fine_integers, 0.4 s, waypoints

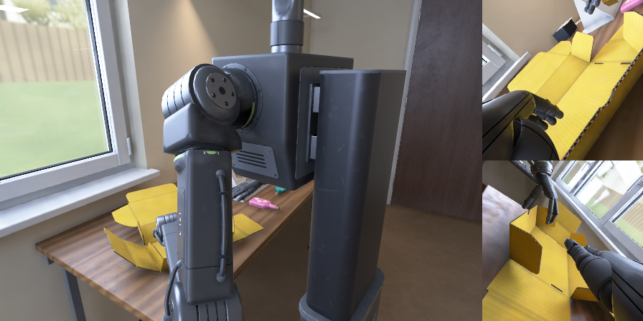R 351 -215 80, 8 27 -96, 40 88 28, 24, tips 47 88 62, 22 121 81, 3 127 89, -14 122 81, -33 103 71. L 336 94 59, 15 -11 -98, -83 52 -19, 80, tips 13 7 104, 18 -86 105, 4 -86 105, -10 -86 102, -23 -85 87. Base. Camera -269 503 552, 63 -72 -29, -75 -66 -1
35143,-21504,7972,6417,30173,4365,2351,4653,8752,6231,2240,12060,8140,329,12666,8860,-1449,12249,8135,-3314,10289,7136,33610,9450,5897,-14736,26681,-2582,8000,1293,682,10409,1759,-8569,10510,356,-8589,10533,-1048,-8623,10232,-2343,-8515,8731,0,0,0

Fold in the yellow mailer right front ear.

35198,-21501,7946,6392,30201,4348,2402,4715,8681,6260,2240,12040,8115,328,12888,8520,-1454,12305,8108,-3311,10291,7132,32739,9164,2662,-18917,25240,225,7950,1283,677,10410,1758,-8649,10471,333,-8544,10518,-1089,-8666,10187,-2377,-8536,8761,7,8,-1
